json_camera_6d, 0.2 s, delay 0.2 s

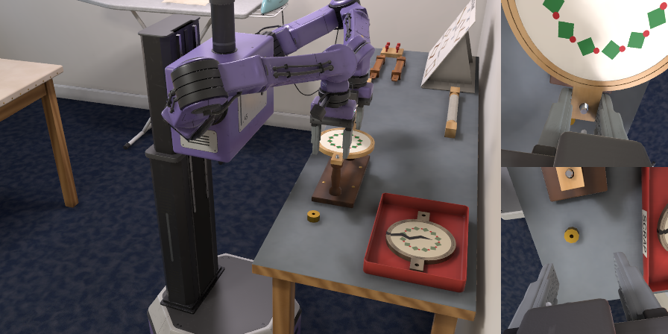R 189 -41 1315, 2 87 50, 94 15 -30, 60. L 286 -120 1583, 2 87 50, -94 -15 30, 27. Base. Camera 1598, -2 -87 -50
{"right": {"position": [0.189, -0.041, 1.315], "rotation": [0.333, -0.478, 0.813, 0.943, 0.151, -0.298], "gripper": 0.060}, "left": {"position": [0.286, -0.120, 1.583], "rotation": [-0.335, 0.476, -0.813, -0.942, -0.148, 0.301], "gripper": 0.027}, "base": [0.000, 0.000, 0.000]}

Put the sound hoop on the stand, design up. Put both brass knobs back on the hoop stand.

{"right": {"position": [0.188, -0.041, 1.315], "rotation": [0.333, -0.478, 0.813, 0.943, 0.151, -0.298], "gripper": 0.060}, "left": {"position": [0.286, -0.120, 1.583], "rotation": [-0.334, 0.475, -0.814, -0.942, -0.148, 0.301], "gripper": 0.052}, "base": [0.000, 0.000, 0.000]}
